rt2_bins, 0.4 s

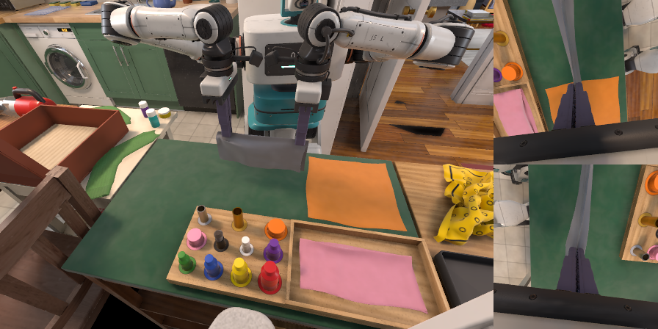R 360 -219 179, 0 -1 -100, 97 -24 0, 2. L 408 -24 179, 1 -1 -100, -97 23 -1, 2. Base. Camera 873 -146 553, -71 -3 -70, 0 100 -5

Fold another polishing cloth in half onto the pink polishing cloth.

0 153 170 129 125 116 131 255 150 170 129 125 117 130 255 128 128 128
